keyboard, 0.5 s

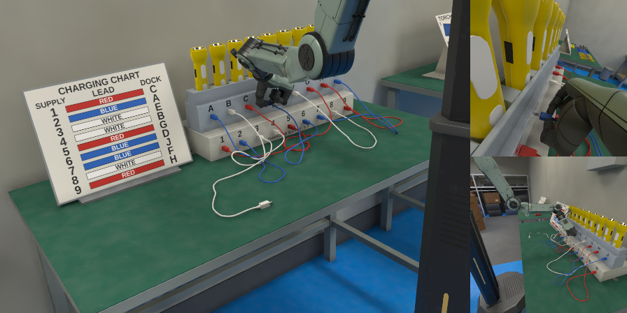R 75 482 1494, -21 92 33, 85 0 53, 0, tips 21 41 129, 25 68 131, 8 54 76, -13 52 67. Base. Camera 599, -3 40 92, 100 7 0

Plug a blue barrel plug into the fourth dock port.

> d5 s7 x1
